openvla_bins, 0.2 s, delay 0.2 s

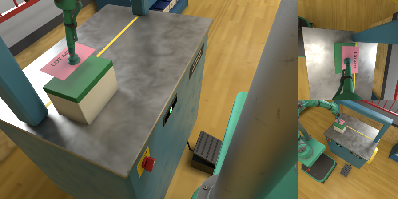R -195 -96 555, -21 56 80, -94 -34 -1, 0. Camera 1247, -8 -68 -73

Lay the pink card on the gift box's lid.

127 134 139 128 128 128 0
